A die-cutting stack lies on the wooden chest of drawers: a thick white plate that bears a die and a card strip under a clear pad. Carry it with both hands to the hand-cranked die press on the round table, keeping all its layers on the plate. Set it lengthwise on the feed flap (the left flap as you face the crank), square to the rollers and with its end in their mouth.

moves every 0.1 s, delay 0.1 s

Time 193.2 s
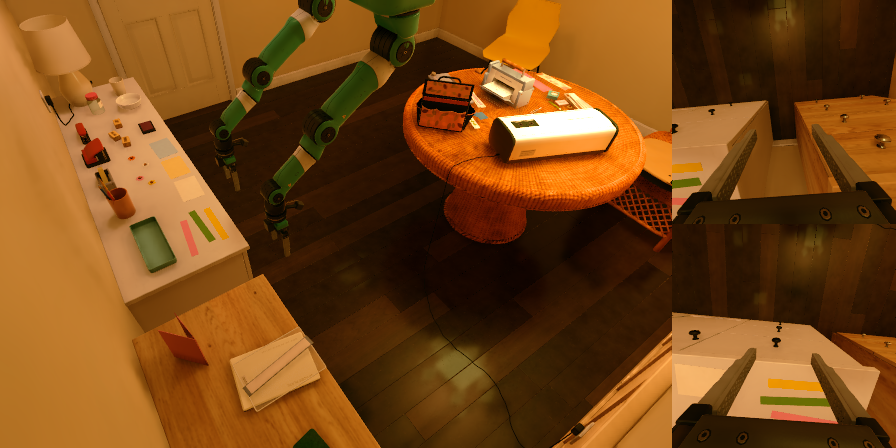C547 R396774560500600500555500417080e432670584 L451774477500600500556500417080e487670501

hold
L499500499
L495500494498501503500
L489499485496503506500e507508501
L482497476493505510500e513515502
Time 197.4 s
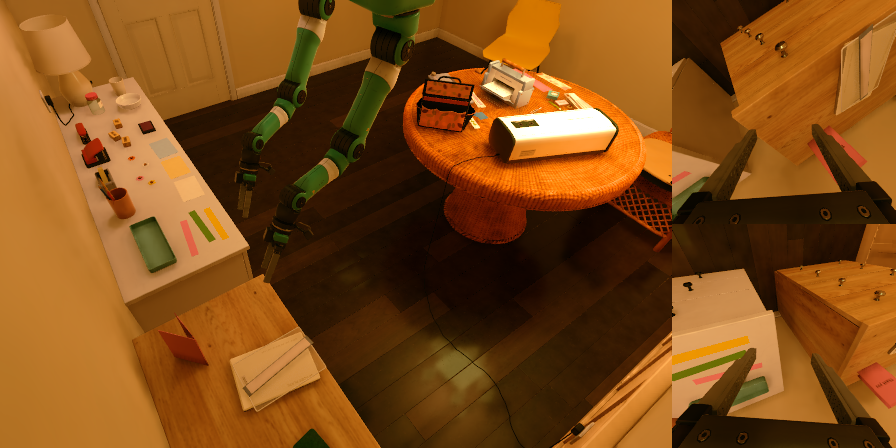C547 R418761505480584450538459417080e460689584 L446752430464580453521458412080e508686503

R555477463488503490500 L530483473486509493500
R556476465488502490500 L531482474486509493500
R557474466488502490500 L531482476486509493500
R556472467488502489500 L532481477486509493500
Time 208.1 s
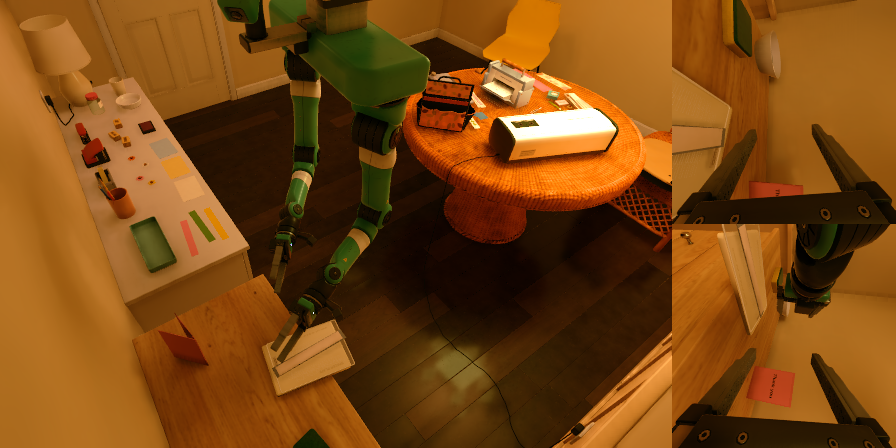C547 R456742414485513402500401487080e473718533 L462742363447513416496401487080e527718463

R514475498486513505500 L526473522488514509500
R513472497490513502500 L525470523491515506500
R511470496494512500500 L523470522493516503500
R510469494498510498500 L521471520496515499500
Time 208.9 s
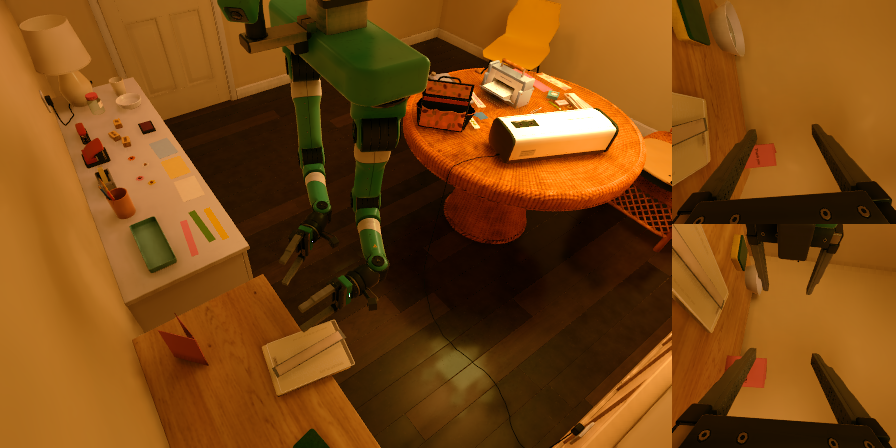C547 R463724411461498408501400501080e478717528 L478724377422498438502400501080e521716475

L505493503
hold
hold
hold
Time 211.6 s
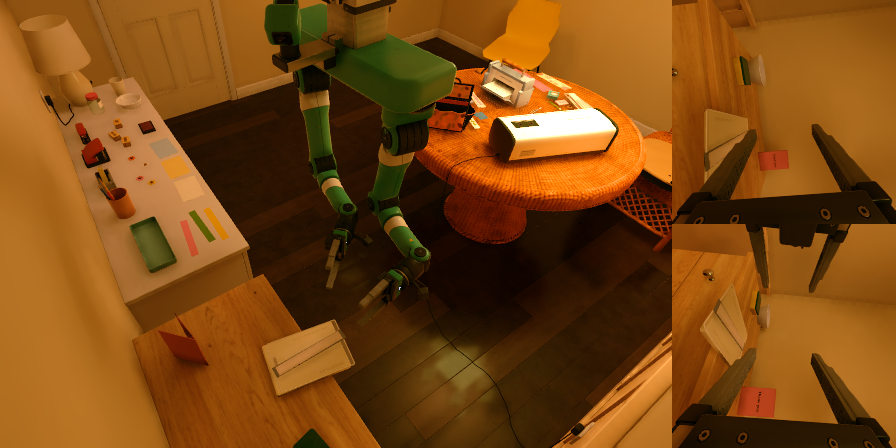C547 R493735414476500403500400500080e487729531 L514735385430500428500400500080e537729486

R500525500e500526500 L500526500e500526500
R500526500e500526500 L500527500e500526500
R500526500e500526500 L500526500e500526500
R500526500e500526500 L500525500e500526500
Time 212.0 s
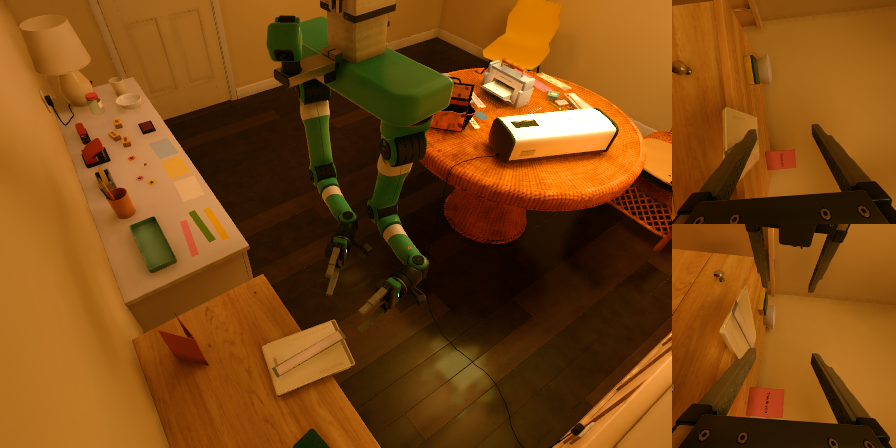C547 R493744414476500403500400500080e487738531 L514744385431500428500400500080e537738486

R500526500e500526500 L500525500e500526500
R500525500e500526500 L500525500e500526500
R500526500e500526500 L500526500e500526500
R500525500e500526500 L500525500e500526500
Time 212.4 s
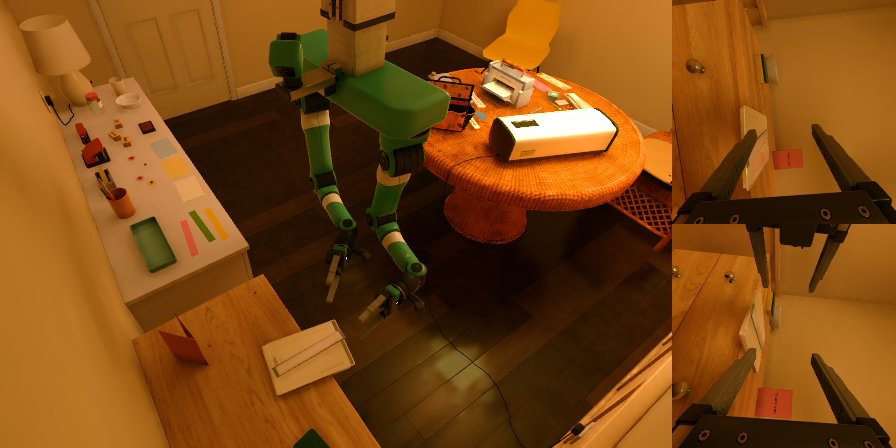C547 R493753414476500403500400500080e487746531 L514753385431500428500400500080e537747486

R500521500e500526500 L500522500e500526500
R500515500e500522500 L500515500e500522500
hold
hold
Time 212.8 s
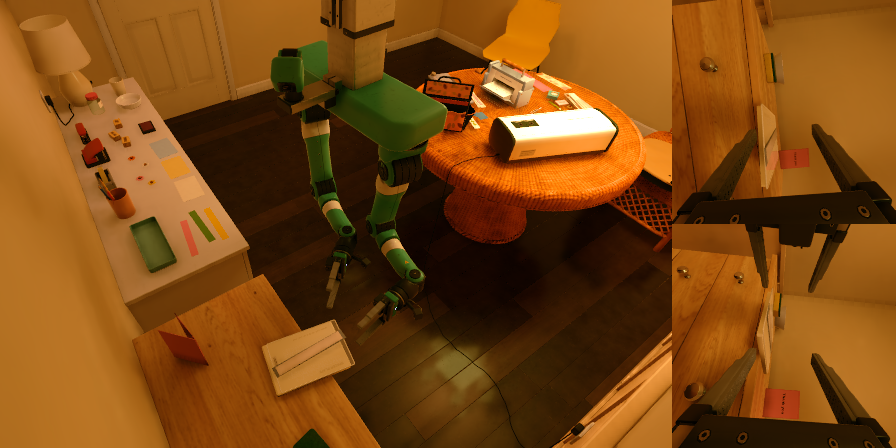C547 R493760414476500403500400500080e487755531 L514761385431500428500400500080e537755486

hold
hold
R498510493500500500460 L494510494500500500460
R497519485500501500500 L488518488
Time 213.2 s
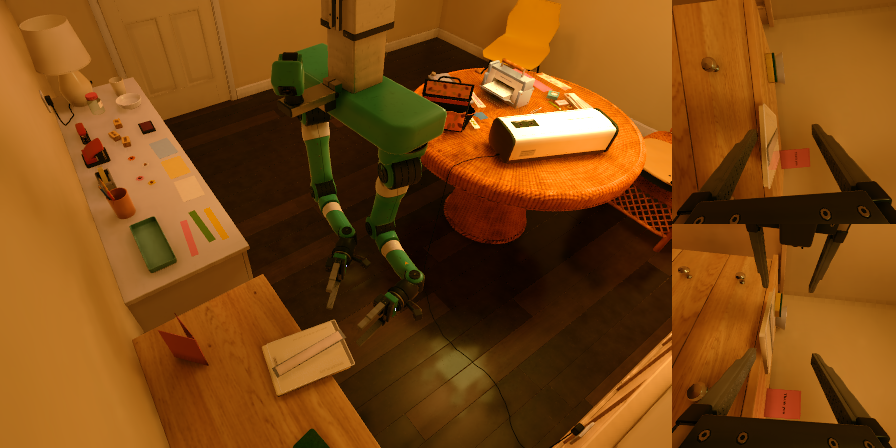C547 R493761414476500403500400500080e487756531 L514761385430500428500400500080e537757486

R494526474 L481525480500501500500
R493527468 L477526475
R491521464 L474521472501501500500
R490514462 L472513472
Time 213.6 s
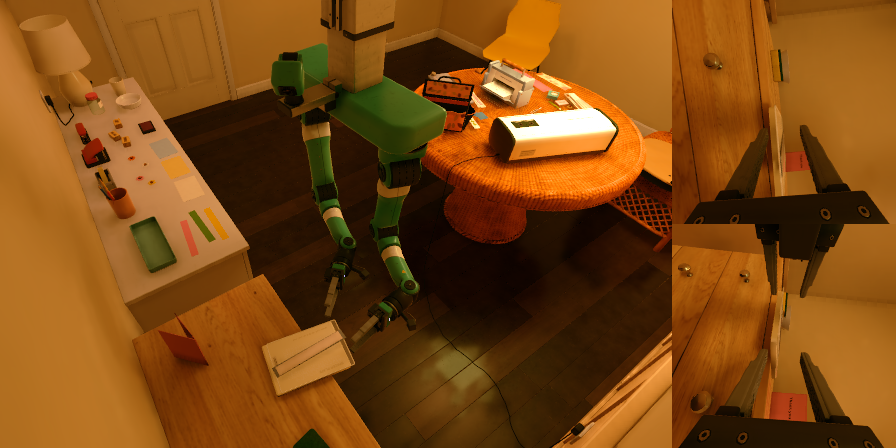C547 R491768407475499403500400501041e489754523 L509768379430500429500400501040e540758482

R491507466 L475507475
R493503471 L479503479
R494502478 L484501484500500500500
R496501483 L487500488
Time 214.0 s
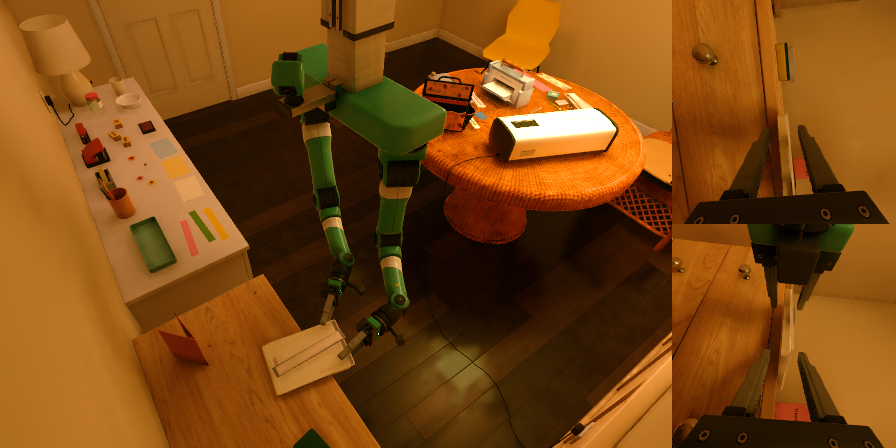C547 R488771395475499403500400501040e491747510 L500771371429500429500400500040e543758474

R497501489 L492500492
hold
hold
hold
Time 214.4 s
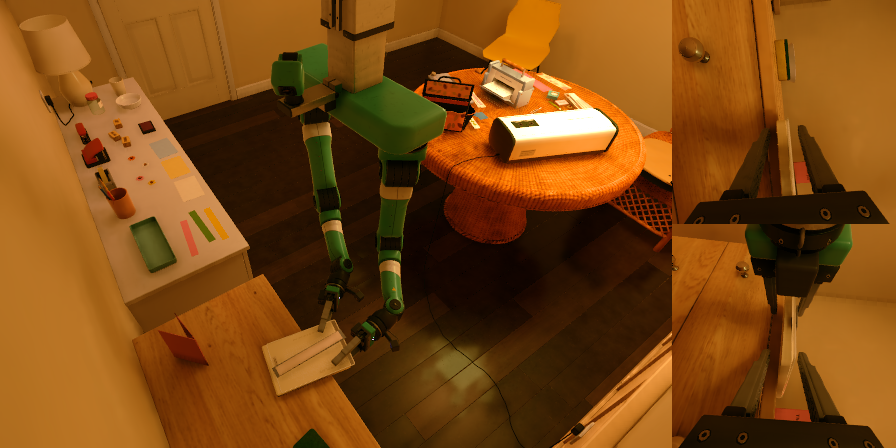C547 R487771391475500403500400500040e491743503 L496771367429500429500400500040e543759470

hold
R500500500500501500460 L500499500500500500460
R500499500
L500499500
R500498500 L500499500
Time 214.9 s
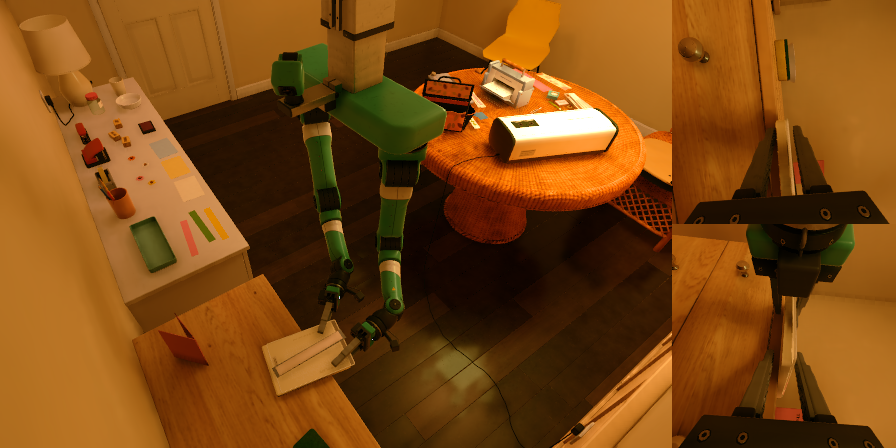C547 R487771391474500403500400500021e491743503 L496771367429500429500400500018e543759470

R500499500 L500498500
R501498500 L500496500
R501491500 L501490500
R501485501 L501484501
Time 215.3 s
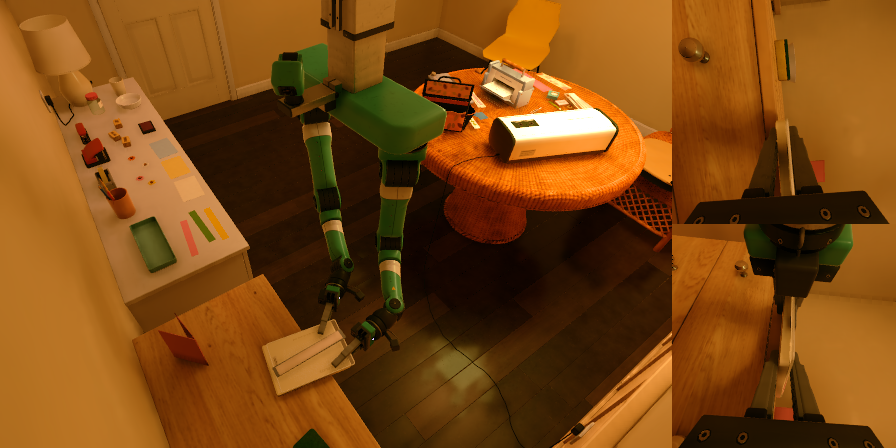C547 R487771391474500403499400500015e491743504 L497771367429501429499400500015e543759471

R499481503 L498480503500501501500
R495481507500502501500 L492481506500503501500
R488483512500505501500 L483482511499506501500
R482486517500508501500 L475485515499508501500
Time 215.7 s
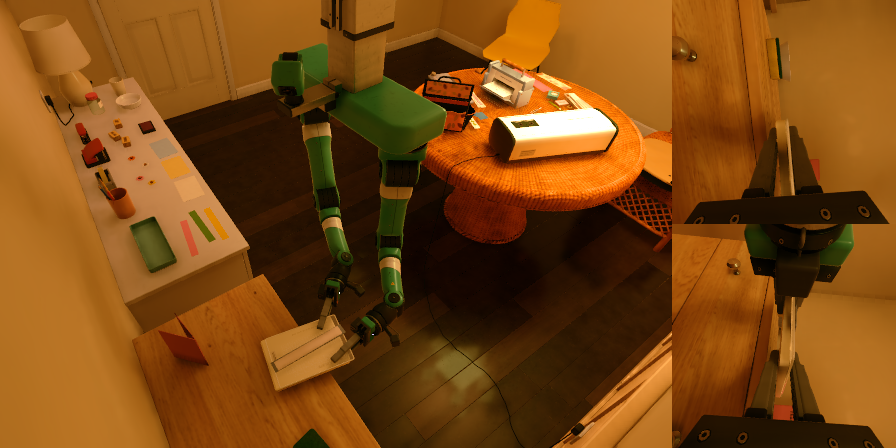C547 R486765392472500404499400500015e491746508 L495765369428501430499400499015e543759472

R478488521500509501500 L468487518499510501500
R475490523500510501500 L465489520500511501500
R474490523500511500500 L463489521499512501500
R473491523500511500500 L463490521499512501500
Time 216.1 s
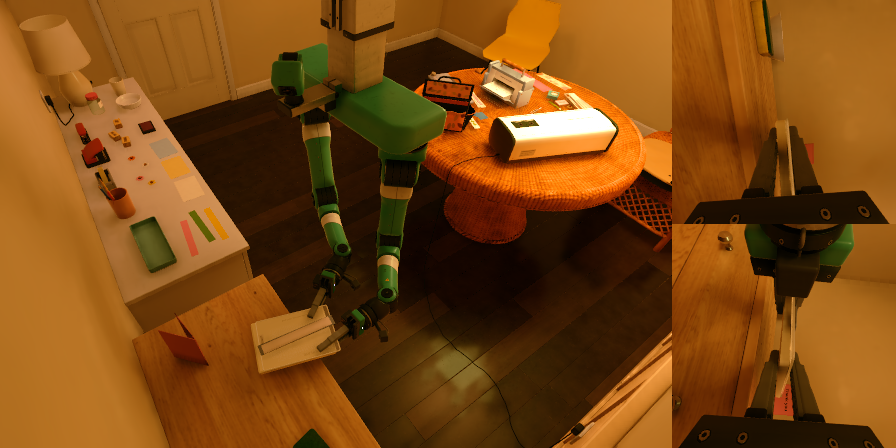C547 R479761399462500408500400500015e489750514 L485761375421501439499400500015e543759473

R473491523500511501500 L462490521499512501500
R473491523500511501500 L463490521500511501500
R474491522500510500500 L463491521500511501500
R475491521500510500500 L465491520500510501500
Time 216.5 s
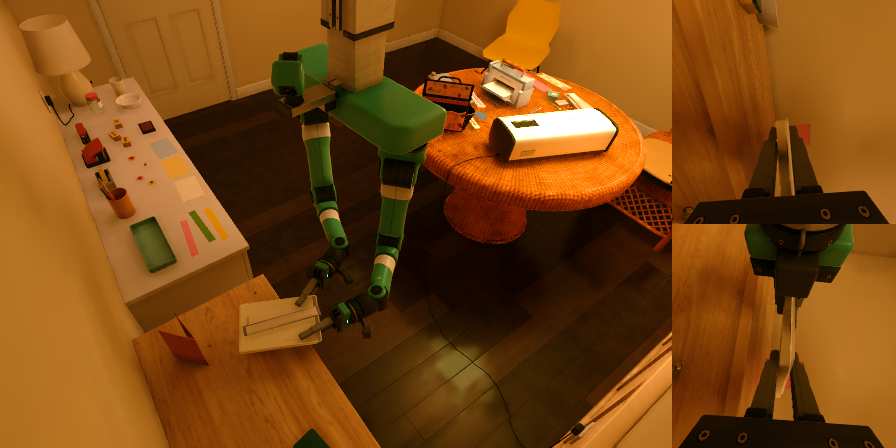C547 R469758407449500414500400500015e488753519 L472758382413501450499400500015e543759472

R478493518500508501500 L470492517499509501500
R482494514500507501500 L476493514499507501500
R489496509 L485496508499505501500
L492497504
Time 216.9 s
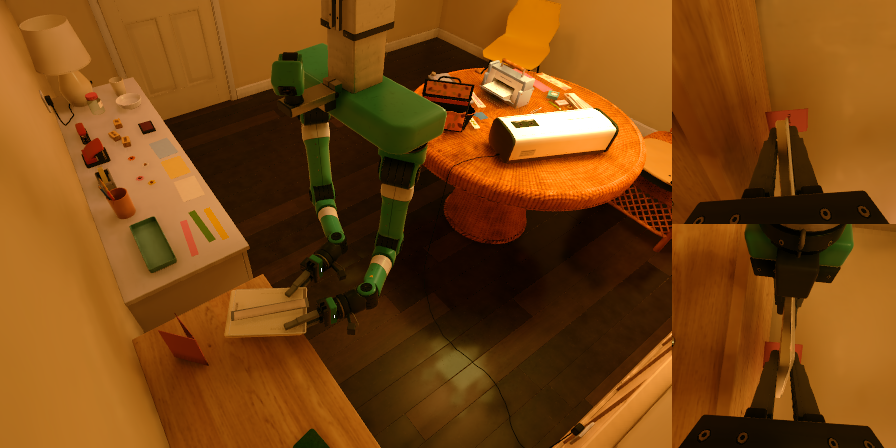C547 R462756413441500419500400500015e487754523 L463756388409501459499400500015e543759470

hold
hold
hold
hold
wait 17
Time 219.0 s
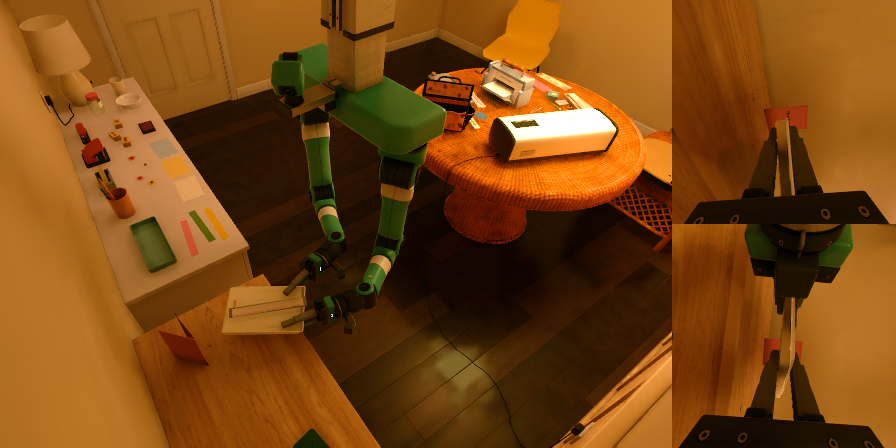C547 R461755414440500420500400500015e486754523 L462756389408500460500400500015e542759469

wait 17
R500497500 L500497500
R500493500e500493501 L500492500e500493499
R500486500e500486500 L500485500e500485499
R500478500e500478500 L499478499e500478499
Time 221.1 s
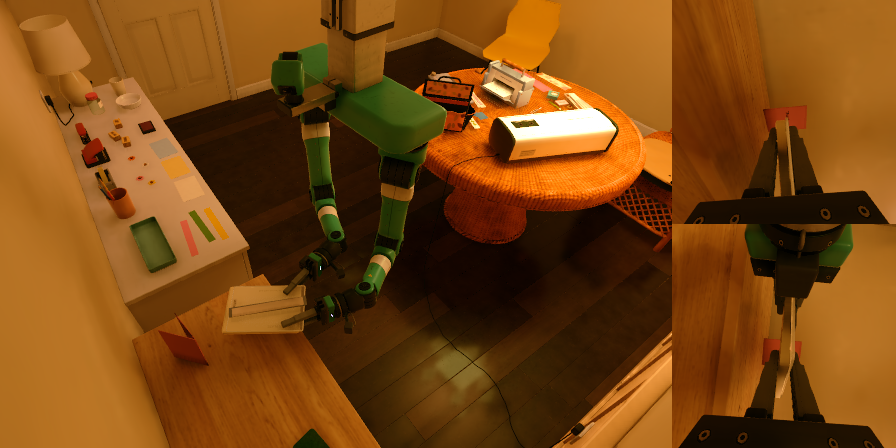C547 R462754414440500420500400500015e486754523 L462754389409501460500400500015e542758469

R500472500e500475500 L499471499e500475499
R500467500e500474500 L499466499e500474499
R500468500e500474501 L500467500e500474499
R500471500e500474501 L500470500e500474500
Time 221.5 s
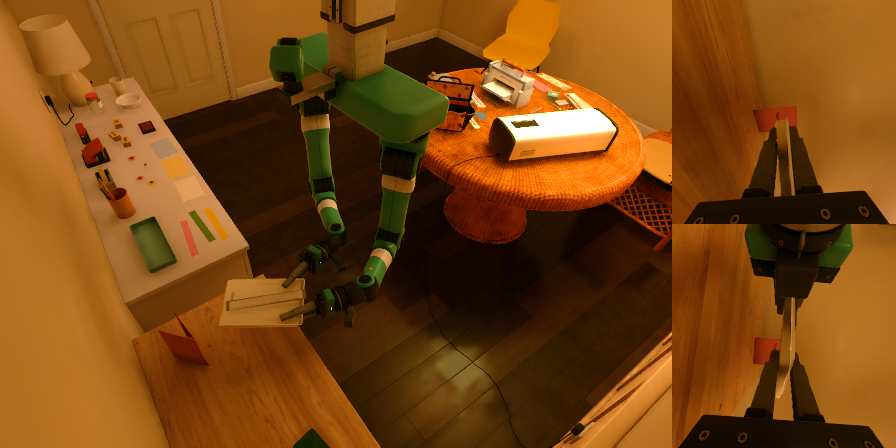C547 R461745414440500420500400500015e486746523 L462745389408501460499400500015e542750469

R500474500e500474501 L500474500e500474500
R500474500e500474501 L500474500e500474500
R500474500e500474500 L500474500e500474499
R500473500e500474501 L500473500e500474499
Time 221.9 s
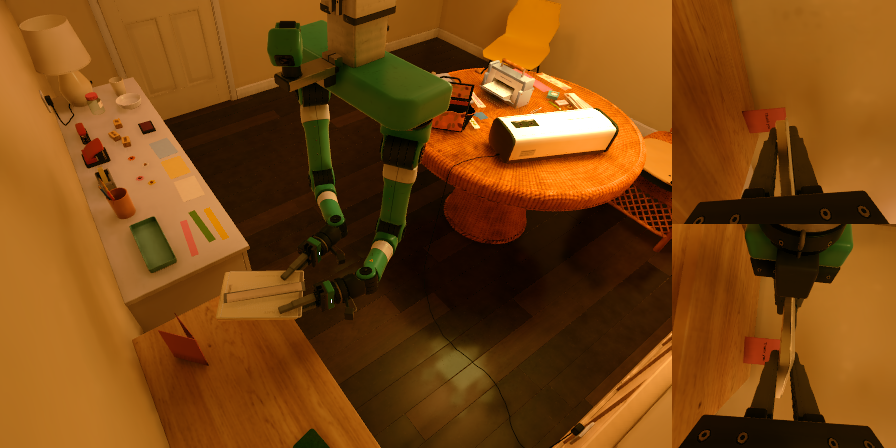C547 R462736414440500420500400500015e486737523 L462736389409501460500400500015e542741469

R500473500e500474500 L499473500e500474499
R500474500e500474500 L499473500e500474499
R500474500e500474500 L500473500e500474499
R500474500e500474501 L500474499e500474500
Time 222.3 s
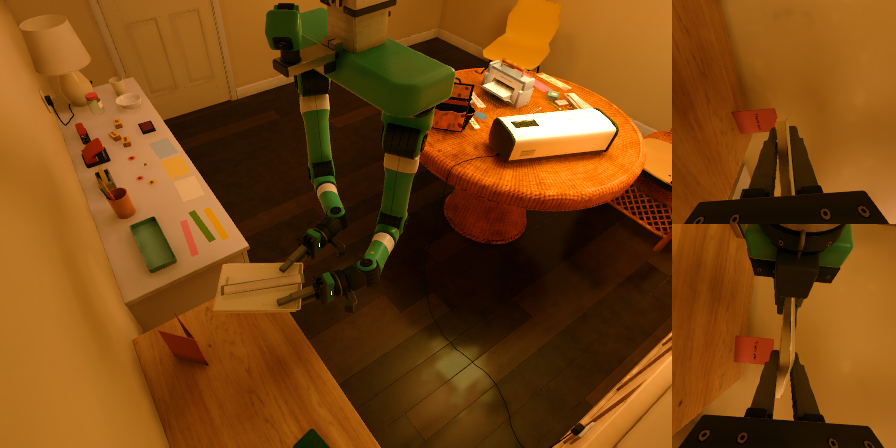C547 R461727414440500420500400500015e486728523 L461727389408501460500400500015e542733469

R500474500e500474501 L500473500e500474500
R500474500e500474500 L500474500e500474499
R500477500e500474500 L500477500e500474500
R500484500e500477500 L500483500e500477500
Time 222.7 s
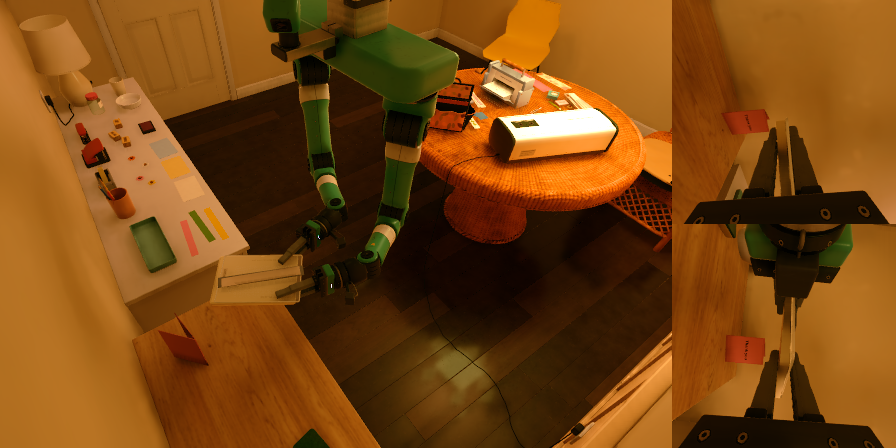C547 R462718414440500420500400500015e486719523 L462718389408501460500400500015e542724469

R500491500
hold
R500499500500500500500
hold
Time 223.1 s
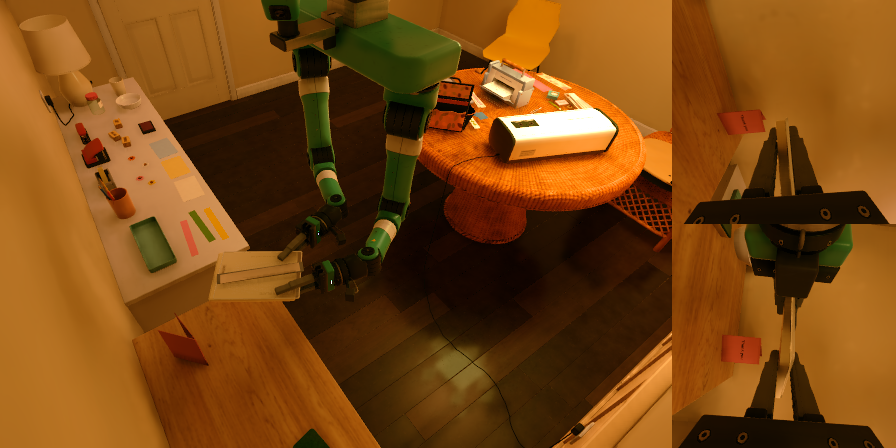C547 R462715414440500420500400500015e486713523 L462715389408501460499400500015e542718469

L499498499
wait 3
R500499500
B497499500
B492498501
B487497501
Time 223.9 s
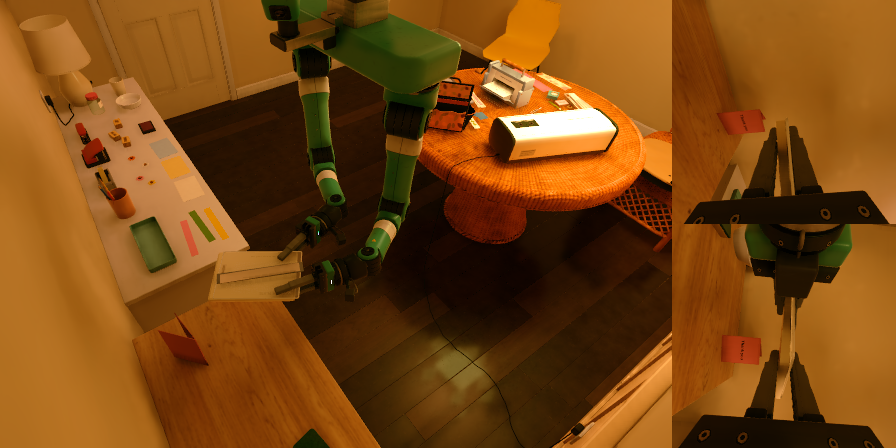C547 R462715414441500420500400500015e487713523 L462715389408500460500400500015e543718469

B483495501
B479494502
B475493503
L501499500 B470492503
